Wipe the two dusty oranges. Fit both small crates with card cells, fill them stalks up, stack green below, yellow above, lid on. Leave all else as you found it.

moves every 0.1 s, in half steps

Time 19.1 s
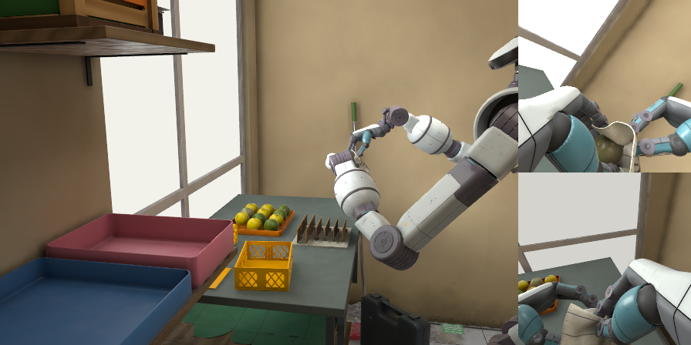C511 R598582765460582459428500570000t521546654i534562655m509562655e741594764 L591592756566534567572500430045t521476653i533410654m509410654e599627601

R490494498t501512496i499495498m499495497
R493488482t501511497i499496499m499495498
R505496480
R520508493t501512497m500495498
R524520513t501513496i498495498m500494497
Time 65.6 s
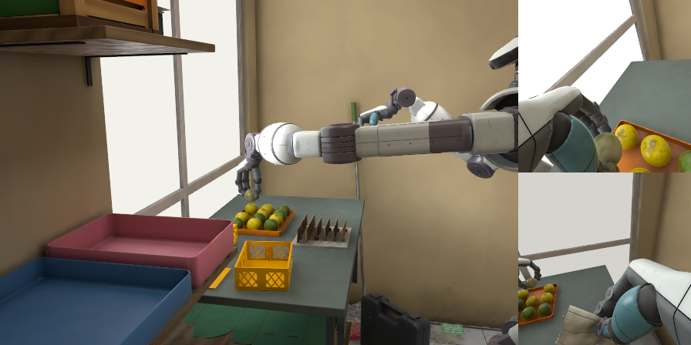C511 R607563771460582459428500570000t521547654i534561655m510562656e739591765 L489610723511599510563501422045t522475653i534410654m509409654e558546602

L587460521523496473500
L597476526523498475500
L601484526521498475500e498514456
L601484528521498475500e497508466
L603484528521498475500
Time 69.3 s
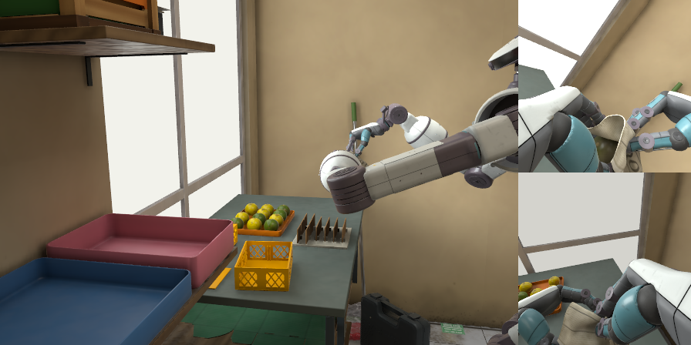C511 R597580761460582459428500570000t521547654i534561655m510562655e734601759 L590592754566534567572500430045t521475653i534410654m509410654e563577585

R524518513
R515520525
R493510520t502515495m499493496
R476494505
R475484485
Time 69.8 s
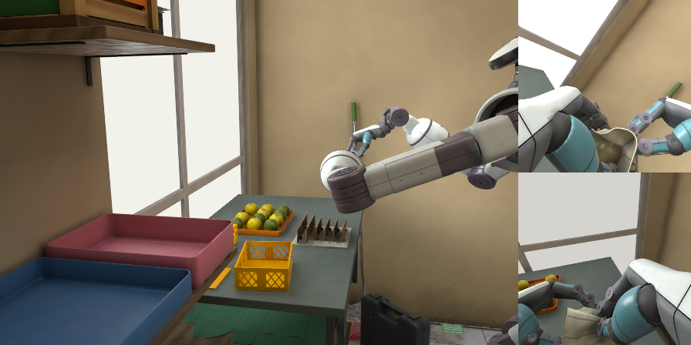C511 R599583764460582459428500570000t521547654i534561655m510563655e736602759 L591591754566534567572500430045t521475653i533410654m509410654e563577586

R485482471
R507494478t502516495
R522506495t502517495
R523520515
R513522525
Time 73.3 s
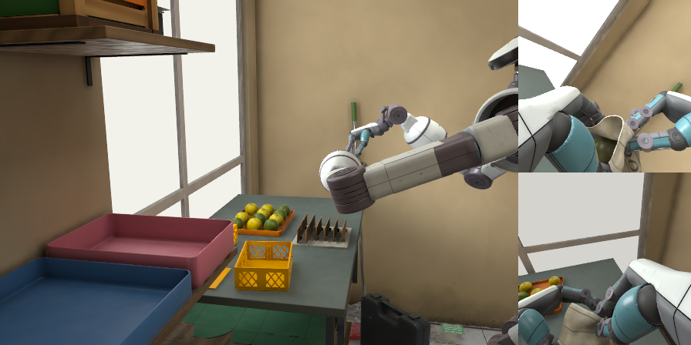C511 R596580760460582459428500570000t521547654i534561655m509563655e733602758 L590592754566534567572500430045t520476653i533411654m509410654e562577585

R524520513
R513520525
R495510520
R480494505
R476484487
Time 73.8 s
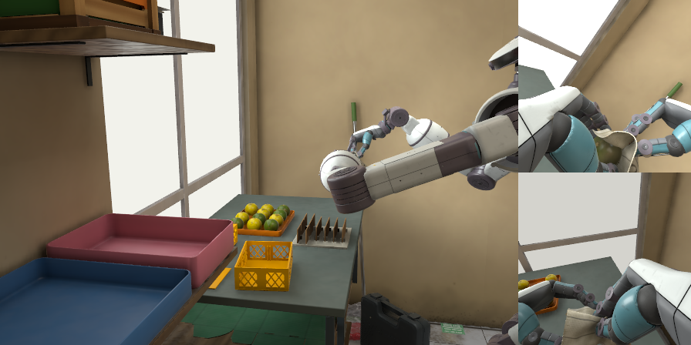C511 R599583764460582459428500570000t521547654i534561655m509563655e736602758 L590592754566534567572500430045t521476653i533410654m509410654e563577586

R485482473
R505494478
R520508493
R524520513
R513520525
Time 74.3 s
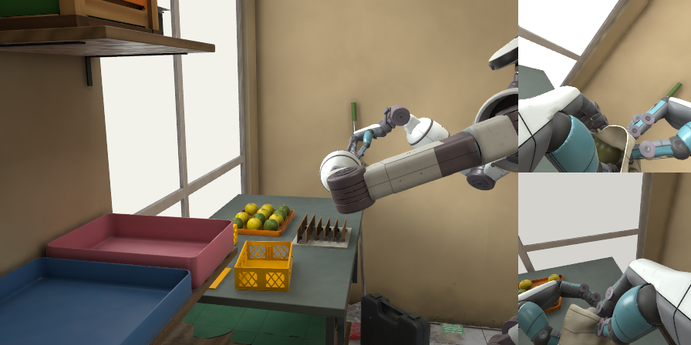C511 R599582761460582459428500570000t521547654i534561655m509563655e736603758 L590592754566534567572500430045t520476653i533411654m509410654e563577586

R495510522
R478494507
R476484487
R485482473
R505494478
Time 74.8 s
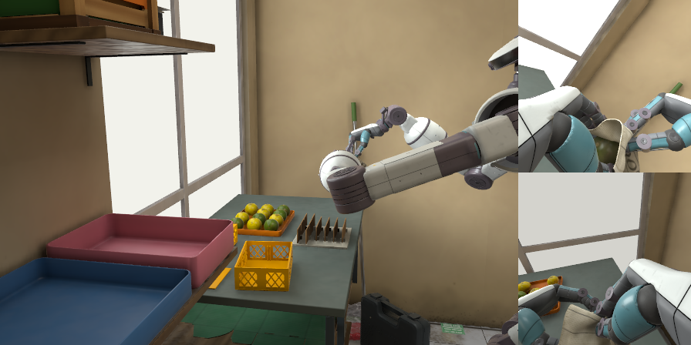C511 R596581761460582459428500570000t521547654i534561655m509563655e733602758 L590592754566534567572500430045t520476653i533411654m509410654e562577585

R522506493
R524520513
R513522525
R493510520
R478494505
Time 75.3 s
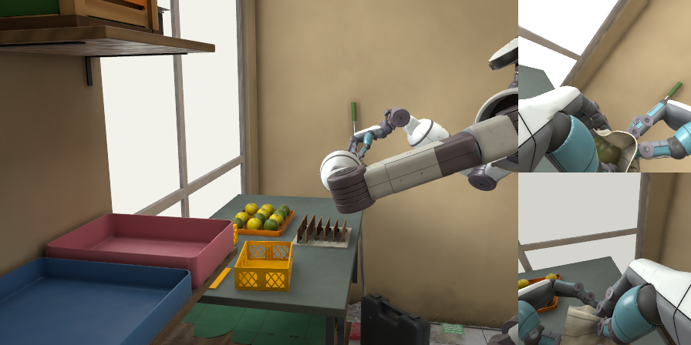C511 R599584764460582459428500570000t521547654i534561655m509563655e737603758 L590592754566534567572500430045t521476653i533410654m509410654e563577586

R476482487
R485482473
R505494478
R522508493
R524520513
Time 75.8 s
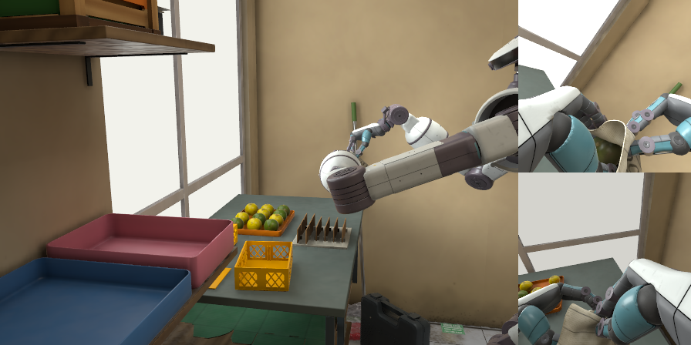C511 R598581760460582459428500570000t521547654i534561655m509563655e735603758 L590591754566534567572500430045t520476653i533411654m509410654e563577585

R513520525
R493510522
R480496507
R482490493
R499494486
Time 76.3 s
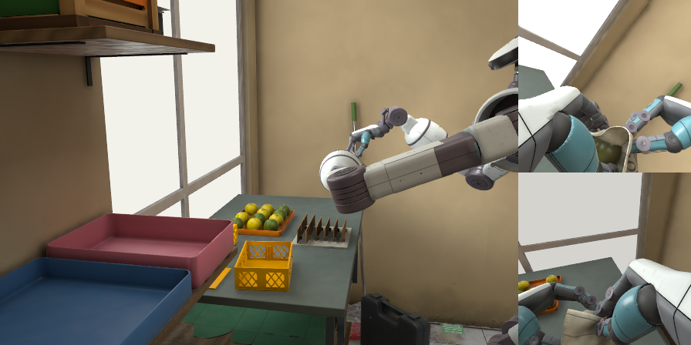C511 R597582763460582459428500569000t521547654i534561655m509563655e734603758 L590591754566534567572500430045t521476653i533411654m509410654e563577585

hold
R506500496
hold
hold
hold
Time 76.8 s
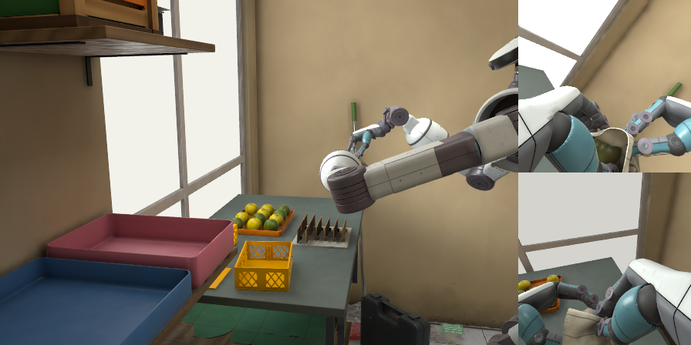C511 R598582762460582459428500570000t521547654i534562655m509563655e735603758 L590591754566534567572500430045t521476653i533411654m509410654e563577585

hold
hold
R496500502
R490500508
R486496499
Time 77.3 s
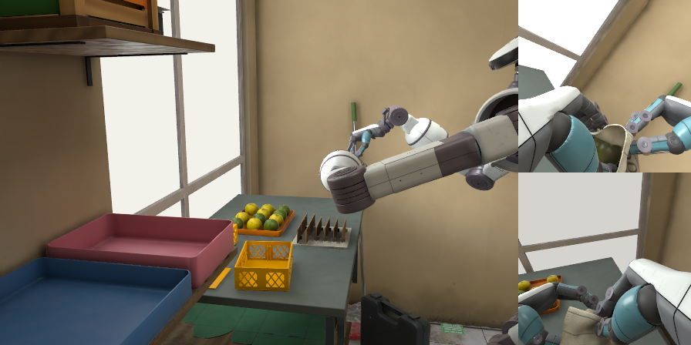C511 R597582763460582459428500570000t521547654i534561655m509563655e734603758 L590591754566534567572500430045t521476653i533411654m509410654e563577585

R489490484
R501492478
R518504489
R526518507
R517524523
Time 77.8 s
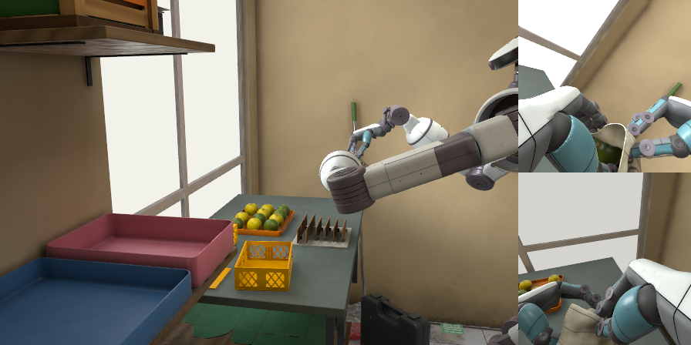C511 R599582761460582459428500570000t521547654i534562655m509563655e735603758 L590591754566534567572500430045t521476653i533411654m509410654e563577585

R499512522
R480498509
R474484491
R483482473
R501490476
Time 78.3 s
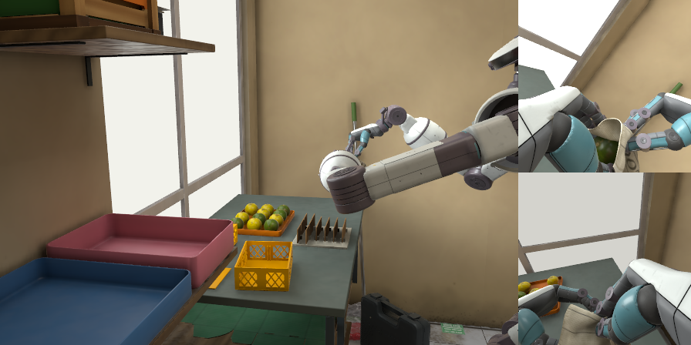C511 R596581762460582459428500570000t521547654i534561655m509563655e732602758 L590592754566534567572500430045t520476653i533411654m509410654e562577585

R520506491
R524518509
R517522523
R497512522
R482498509
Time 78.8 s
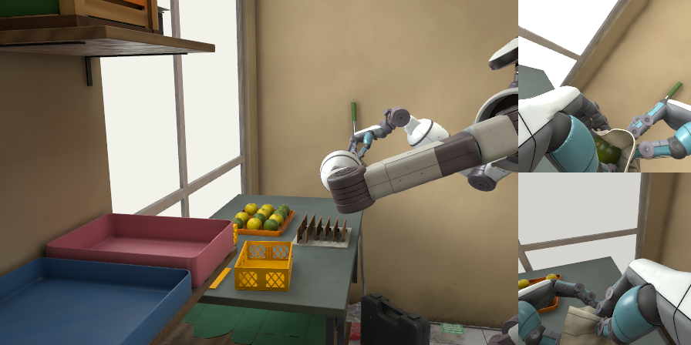C511 R599583764460582459428500570000t521547654i534561655m509563655e736604758 L590592754566534567572500430045t520476653i533411654m509410654e563577586

R476484491
R483480473
R499490476
R518506491
R520514505
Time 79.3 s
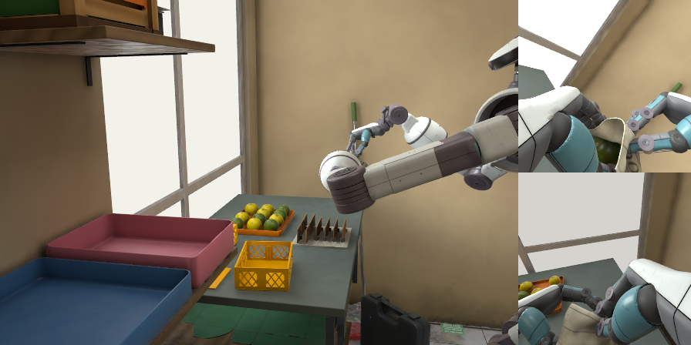C511 R597581760460582459428500570000t521547654i534561655m509563655e734603758 L590591754566534567572500430045t520476653i533411654m509410654e563577585

R506510512
R494502510
hold
hold
hold
